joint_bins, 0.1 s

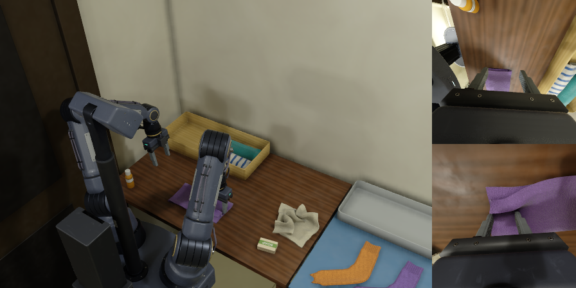R joints -32 43 -12 110 -17 36 37, 405 -56 21, 0 0 -100, 0 100 0, 48. L joints 16 15 16 106 -19 60 -81, 415 241 150, 0 -14 -99, 100 0 0, 70. Torso joints 493. Base. Camera -607 -828 1376, 62 47 -63, 57 -82 -5

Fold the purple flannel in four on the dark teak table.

128 129 128 128 128 127 128 111 128 128 128 128 128 128 128 161 128 128 128 128
